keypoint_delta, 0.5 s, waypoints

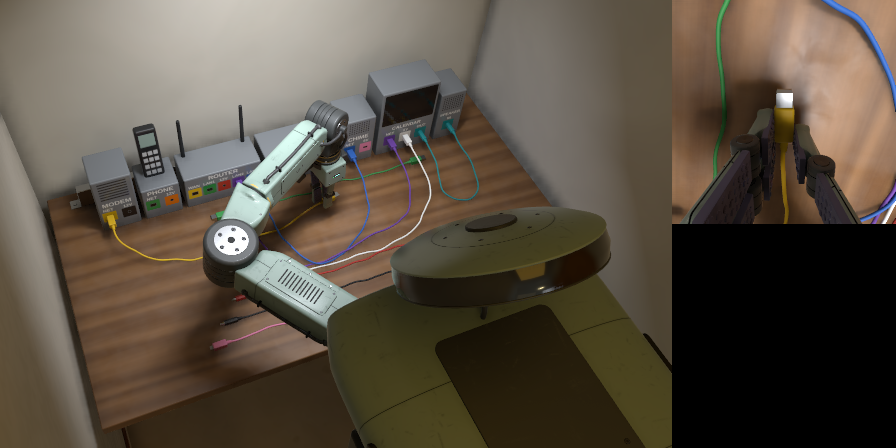R 45 1275 1056, 3 100 2, 56 0 -83, 14. Base. Camera 2123, 4 79 61, 100 -6 0

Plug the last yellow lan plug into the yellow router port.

R403461478498500482496500520 B500500500
